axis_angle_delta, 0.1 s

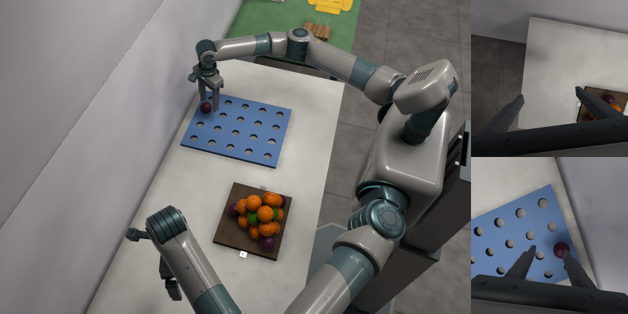R 760 -212 903, -1 0 -100, 92 -40 -1, 67. L 502 504 1073, 0 0 -100, 41 -91 0, 128. Camera 244 782 2079, 21 -54 -81, -92 -39 2

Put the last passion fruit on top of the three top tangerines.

right position: 3.0 -2.5 -1.8; rotation: -0.40 -0.91 -0.04 0.8
left position: 0.0 0.0 0.0
